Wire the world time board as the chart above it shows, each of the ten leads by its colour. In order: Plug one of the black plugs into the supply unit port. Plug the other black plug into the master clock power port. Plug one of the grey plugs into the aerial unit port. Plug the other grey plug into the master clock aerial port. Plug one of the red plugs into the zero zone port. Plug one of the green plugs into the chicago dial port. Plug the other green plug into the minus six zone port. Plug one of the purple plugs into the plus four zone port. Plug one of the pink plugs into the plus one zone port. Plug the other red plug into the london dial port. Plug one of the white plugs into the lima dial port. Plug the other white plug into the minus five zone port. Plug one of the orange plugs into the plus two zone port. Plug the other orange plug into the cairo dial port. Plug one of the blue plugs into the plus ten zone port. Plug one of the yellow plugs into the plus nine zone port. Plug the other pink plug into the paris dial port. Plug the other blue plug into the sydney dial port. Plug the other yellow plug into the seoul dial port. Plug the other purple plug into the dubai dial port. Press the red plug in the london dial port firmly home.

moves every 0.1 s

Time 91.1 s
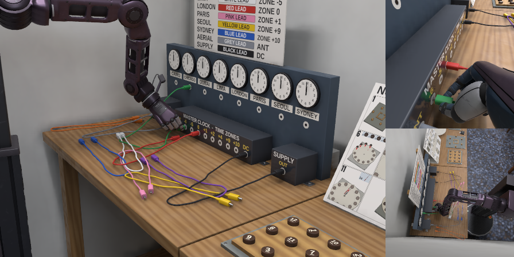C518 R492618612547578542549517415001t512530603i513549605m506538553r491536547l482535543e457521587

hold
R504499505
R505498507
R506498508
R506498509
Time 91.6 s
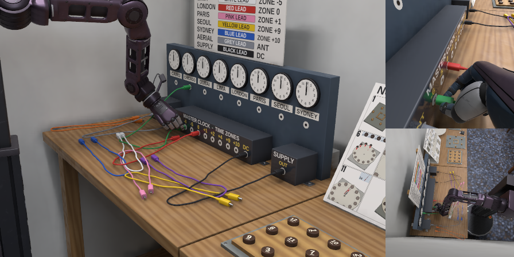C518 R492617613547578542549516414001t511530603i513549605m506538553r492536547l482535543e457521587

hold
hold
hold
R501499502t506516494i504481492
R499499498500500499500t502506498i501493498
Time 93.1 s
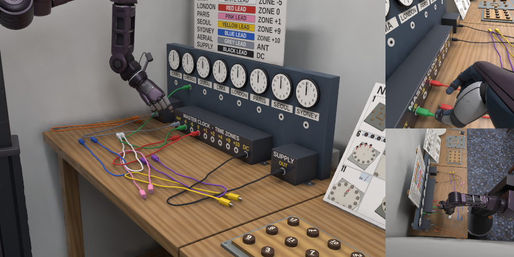C518 R482599605547578542549516414017t512519605i513560605m506537561r492534552l482533548e447497599

R499499500r500500502l500500501
Rr500500502l500500501
hold
Rl500500501 B500500497
Rr500500501 B500500487
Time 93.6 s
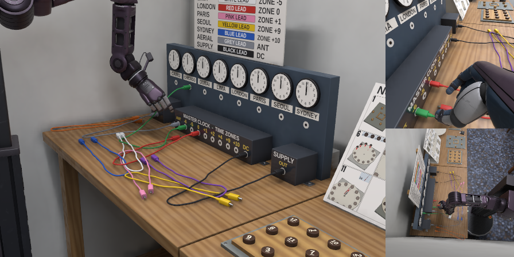C518 R483598604548578541548516414017t512519605i513560605m506537562r492534555l482533550e447497599

B500500472
B500500458
B500500446
B499501438
B499501432
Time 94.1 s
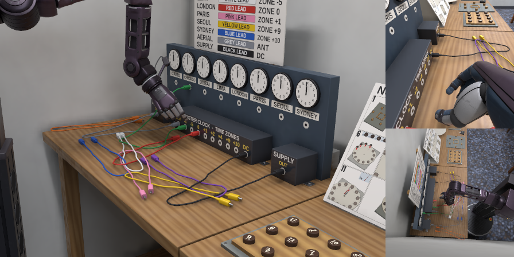C518 R496599578554578531531516406017t512519605i513560605m506537562r492534556l482533550e458497582

R498499499 B500501428
B500500427
B499500431
B499500439
B500501447
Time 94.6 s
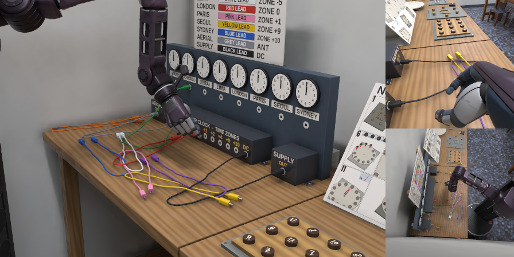C518 R505599540560578516506516401017t512519605i513560605m506537562r492534556l482533550e470497553

B500501459
B500500473
B500500487
hold
hold
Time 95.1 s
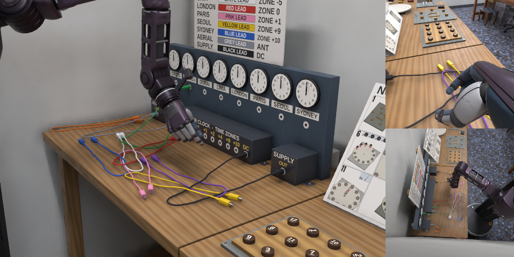C518 R506599530561578512499516401017t512519605i513560605m506537562r492534556l482533550e472497543

hold
hold
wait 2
R501499500500499500500
R504498499499496499500
R509496498499492498500e501500492
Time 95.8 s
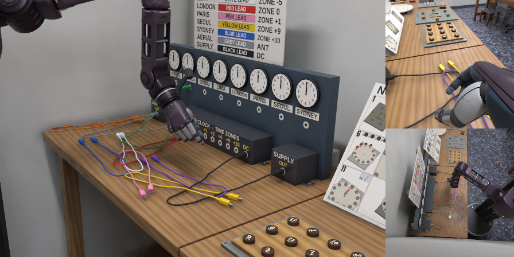C518 R507598530561578513502516401017t512519605i513560605m506537562r492534556l482533550e472497543

R512496497498488498500e501499487
R515496496498485497500e501500485
R516495496497482497500e501501483
R515496498496479497500e502503480
R513498500496475497500e502506479
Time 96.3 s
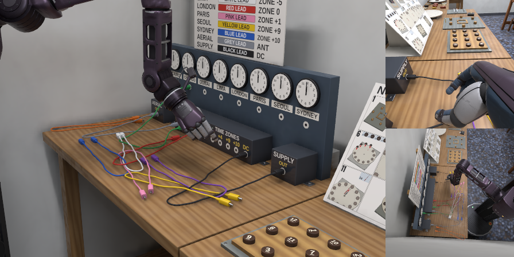C518 R514596529559576527530510405017t512519605i513560605m506537562r492534556l482533550e472497535

R510501501495472497500e501506477
R506503503495471497500e501510479
R500506507495469498500e501511480
R493510511495467498500e501513481
R485513515496465499500e500514479
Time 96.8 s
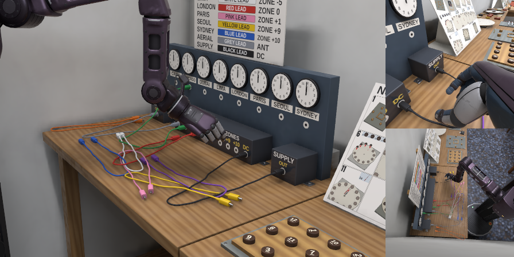C518 R516599532542577547574501433017t512519605i513560605m506537562r492534556l482533550e473501525

R478515517497464500500e500515482
R472516519497464500500e500516485
R466517520498464500500e500515488
R462515520499465500500e500516490
R460514518500467501500e500515493
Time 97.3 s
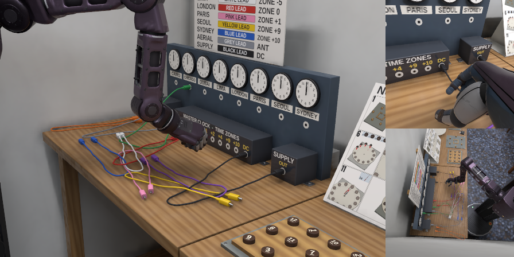C518 R502607541511580559599499484017t512519605i513560605m506537562r492534556l482533550e473509517

R459512516501469501500e501514497
R461510513502472501500e501512499
R465507511502476501500e500511497
R470506508502480501500
R476503506501484501500
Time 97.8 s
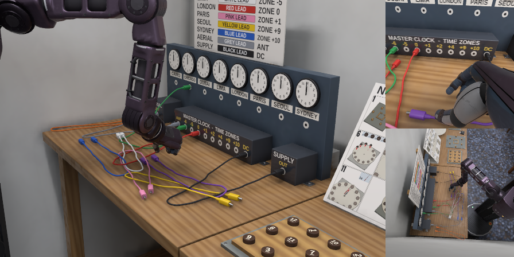C518 R482612547480579558594499533017t512519605i513560605m506537562r492534556l482533550e473515516

R483502504501489501500
R490501503501494501500
hold
hold
R499505509499499500500t501503500i500498500
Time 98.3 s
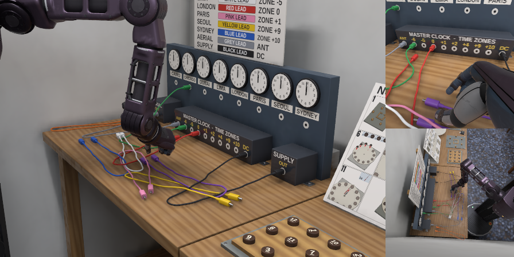C518 R476613548471577556589500546017t512519605i513560605m506537562r492534556l482533550e473516516

R498511518t500505499i500496499
R498514519499499500500t501513497i501488497m500500498r500500498l501500499
R498516514499499500500t500504499i500496499m499500500r500500499l501500500
R499515508500499500500t501510498i501491498m500500499r500500498l501501499
R499513503t499494502i499505502m500500502r500500501l500500501
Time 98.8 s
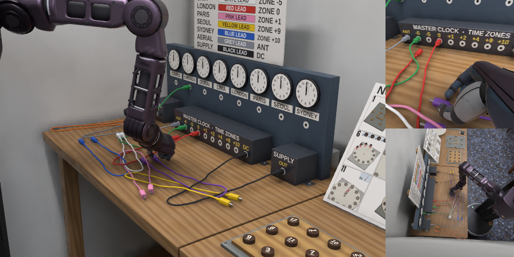C518 R476620555470578555588501548004t513528603i513552604m505537561r492534554l482533549e474522520

R499507501m500500501
R499503500t499492502i499507502
hold
Rt500497500i500501500
hold
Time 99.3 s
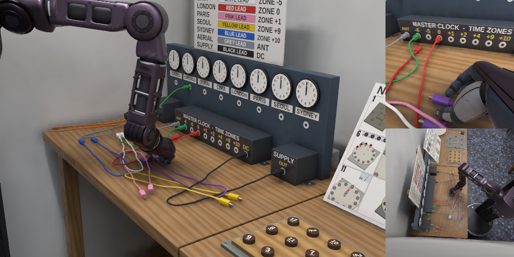C518 R476622555470578555588501548012t513522605i513557606m505537562r492534555l482533550e474524521

R499500501
Rt499506500i500495500
hold
R499501502i500494500
R499501502t500506500i501494500
R498501502t500505500i501494500
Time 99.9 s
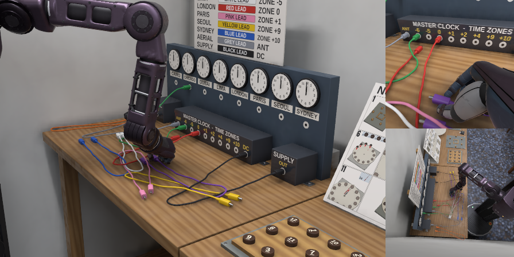C518 R476622555470578555588500548005t513526605i513552606m505537562r492534555l482533550e474524521

Ri500497500
R499501502t500505498i501494498l500500499
Rt500510496i502489495m500500498r500500498l500500498
Rt500514495i502485494m500500497l501500498
R499498501t500517494i502484494r500500497l501500498
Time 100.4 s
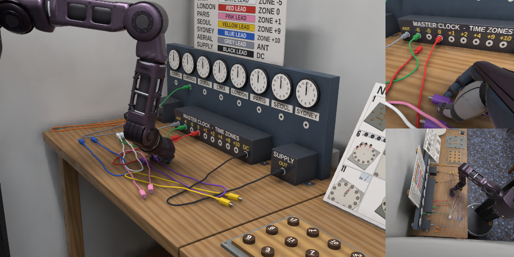C518 R475622556470578555588501548002t514528605i513549605m505537561r492534554l482533549e474524522

R498487499499501500500t501519493i503483493m500500497l501501498
R498474497499504500500t501516494i503485494r500500498
R498467498499513501500t501510496i502490496m500500497r500500498l500500498
R500468499499522502500t501508497i501492497r500500498l500500498
R508475502499527503500t501509497i500491497m500500497r500500498
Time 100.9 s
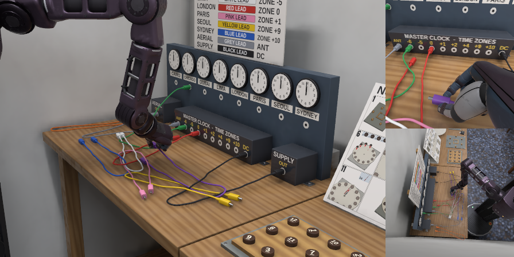C518 R475611555479579558595503532002t513528604i514549605m505537557r492534551l482533546e473513515

R518483505500528503500t501512496i501489496r500500498l500500498
R525490506500528504500t502514496i502487495m500500498r500500498
R527495506500528503500t502515495i503485494m500500498r500501498l500501498
R527499507500528503500t502513496i502487495m500501498
R527501508500528503500t502515495i502485494
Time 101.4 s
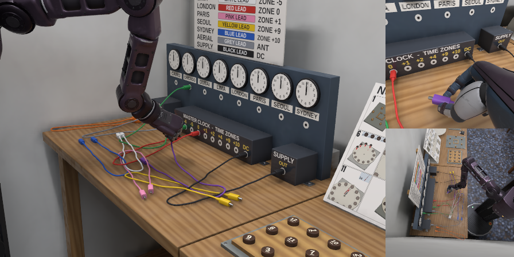C518 R488606557504578562598509483002t513529604i514549605m505537553r492534548l482534543e472509513

R527504509501528503500t502517494i502484493r499501499l500501499
R526507509501528503500t502519493i503482492
R523512510501528503500
R520517511501529502500r500501499
R518520513501529502500t505517493i495482491
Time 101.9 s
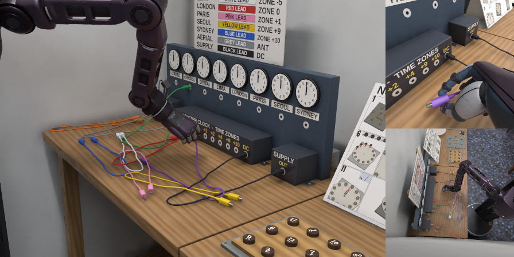C518 R502611562530578555577515438000t509532603i524546605m505538553r491535547l482535542e474517520

R517519514502527502500t505515494i492487494r500501500
R517516515501520502500i494485493
R517511513501512501500
R511505509
Rt507514496i499485494
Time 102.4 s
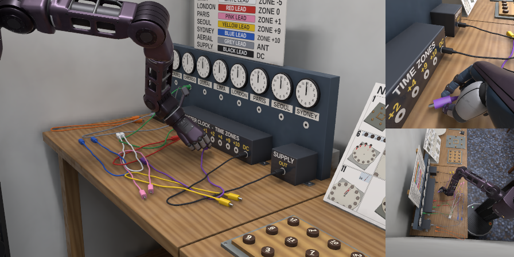C518 R511618568543578546555519418000t507531603i518548605m505538553r491536547l482535542e475527529

Rt505508498i497491497
Rt505506498i497493497
R499500500t505507498i499492497
Rt504508498i501490497l500500501
Rt502508498
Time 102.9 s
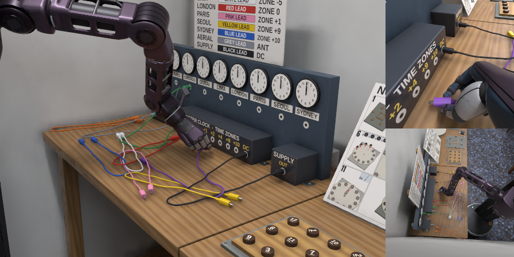C518 R511618568543577546555518418002t508529604i514549606m505538553r491536547l482535542e475527529

hold
R502499500t501510497i501490496
R507498501500501500500
R510496502
R511496503500501500500
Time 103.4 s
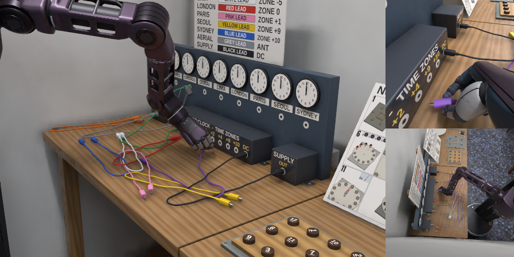C518 R513618568543577546554518418001t506529604i514548605m505538553r491536547l481535543e475527529

R508497502
R504498501
hold
R499499500
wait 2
R501499500t504508498i501492497
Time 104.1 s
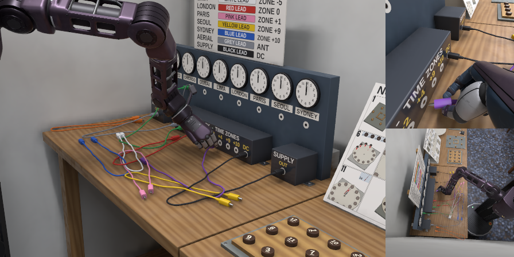C518 R517617569544578546554518418001t506529604i514548605m505538553r491536547l481535543e475527529

R503498501i501493497
R504498502i501493498m500500501
R504499503t504507499r500499501
R503500503i500493498
R503500504m500499501l501499501
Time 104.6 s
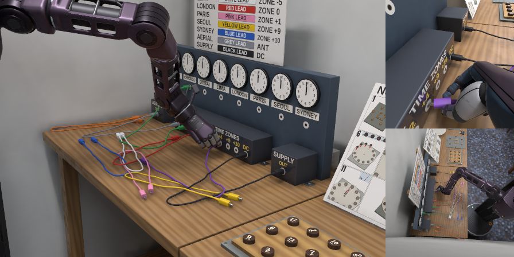C518 R519617570544578546554518418002t507529604i514549606m505538554r491535548l481535543e475527530

Rr500500501
hold
Rt503508498i501491497
Rt503510497i502490496m500501499r500500499l500501499
Rt503511497i502488496
